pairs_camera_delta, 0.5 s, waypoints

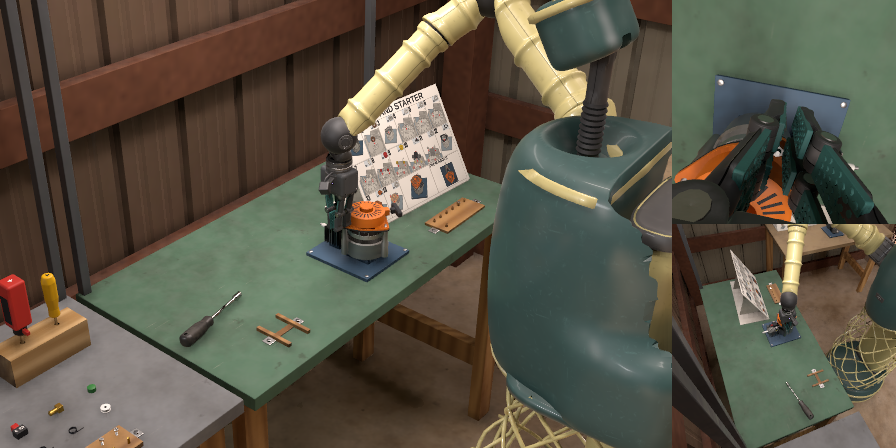R 8 -8 2296, 0 86 50, -70 -36 62, 9. Base. Camera 1279, 0 -86 -50

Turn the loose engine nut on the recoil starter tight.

position x=-4 y=-2 z=+5 rotation rx=+0.3 ry=+16.8 rz=+9.7 grip=-9 | base forward=+0 left=+0 turn_left=+0.0
